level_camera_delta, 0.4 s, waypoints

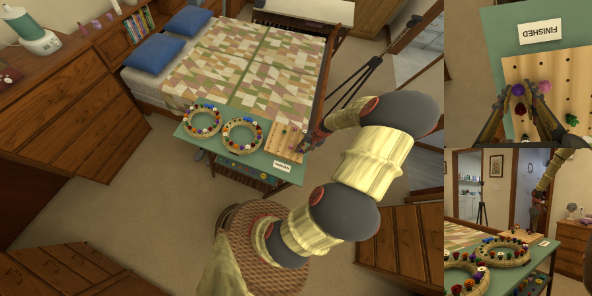R 506 856 412, -1 100 0, -88 0 48, 29. Base. Camera 1717, 0 89 45, 100 0 0

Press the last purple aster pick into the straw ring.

R495458502500500500494 B500500500
